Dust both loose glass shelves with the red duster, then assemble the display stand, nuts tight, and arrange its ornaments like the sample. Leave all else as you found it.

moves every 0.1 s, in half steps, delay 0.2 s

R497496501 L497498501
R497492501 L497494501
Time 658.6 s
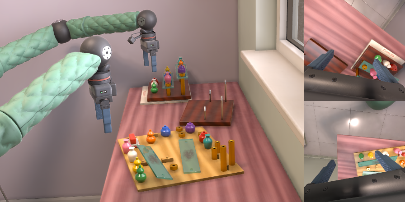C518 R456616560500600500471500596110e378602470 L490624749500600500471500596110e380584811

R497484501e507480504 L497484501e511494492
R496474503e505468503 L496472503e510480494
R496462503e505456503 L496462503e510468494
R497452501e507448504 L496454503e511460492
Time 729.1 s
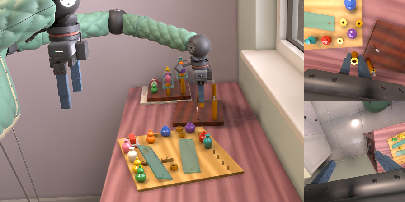C518 R451572486500600500504500600110e347558426 L538641677500600500507500600019e449569770

L491516561
L495530527e500508500
L499524506e510506489
hold
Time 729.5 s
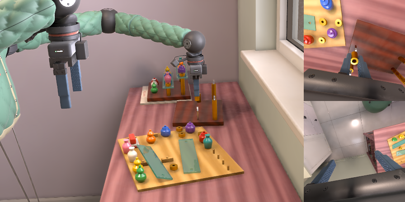C518 R450571486500600500504500600110e347558426 L535643692500600500507500600019e442570777

L497498501
hold
L496498503
L499506502
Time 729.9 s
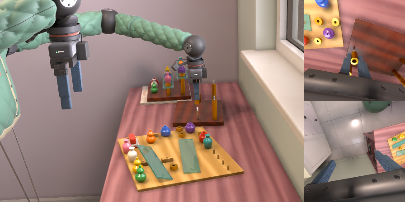C518 R451572486500600500504500600110e347557426 L536645693500600500507500600019e442571777

L499516502
L497518501
L497518501
L497526501
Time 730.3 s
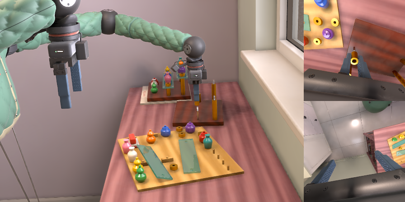C518 R451572486500600500504500600110e347557426 L536648693500600500507500600019e443572777

L497540501
L499550502
L497550501
L496538503
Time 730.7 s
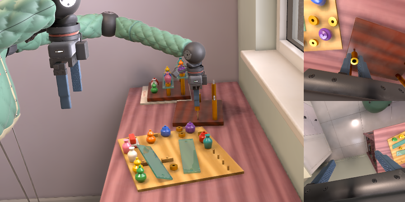C518 R451572486500600500504500600110e347557426 L536655693500600500507500600019e443576776

L496524503e511508488
L496510503e510502489
hold
hold
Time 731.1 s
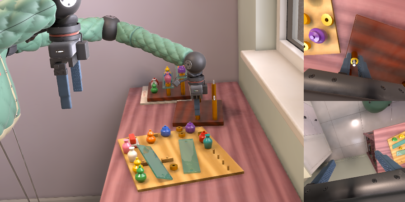C518 R451572486500600500504500600110e347558426 L536663693500600500507500600019e444578775

hold
L497498501500500500515
hold
hold
hold
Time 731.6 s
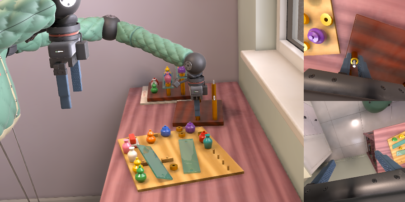C518 R451571486500600500504500600110e347558426 L536663693500600500507500600031e444578775

L498482504
L498456504
L497438501500506500503
L497436496500516500500
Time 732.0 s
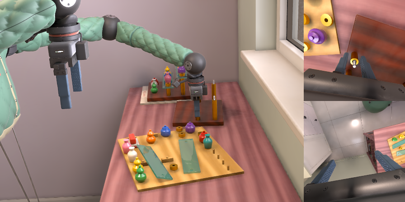C518 R451572486500600500504500600110e347558426 L535661693500600500507500600034e443576776

L495450484500526500503
L490472463500532500500e520492479
L487490448500536500503e530496468
L485498442500538500500e532504465
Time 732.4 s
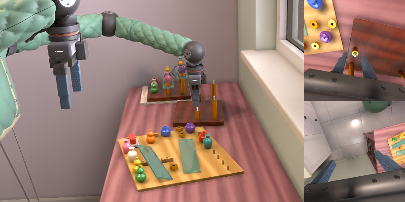C518 R451571486500600500504500600110e347557426 L535649690500600500521500598040e444573775

L483500442500538500504e528508467
L482496439500538500500e529502466
L483500442500536500503e531506462
L482500439500536500500e532506460
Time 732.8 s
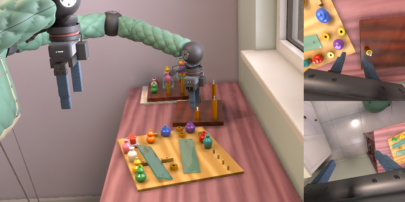C518 R451571486500600500504500600110e347557426 L532649677500600500547500588047e449572770

L484498440500536500503e533502459
L484498440500536500500
L484496440498536499504
L484498440497536501500
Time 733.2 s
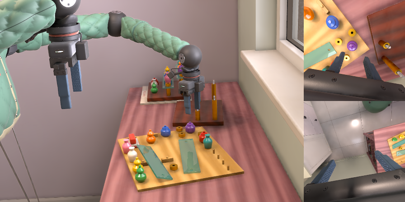C518 R451572486500600500504500600110e347558426 L529649664500600501569499572053e454572763

L483500442500536500503
L484498440500538500500
L484498440500538500503e530504452
L484498440500536500500e531498449
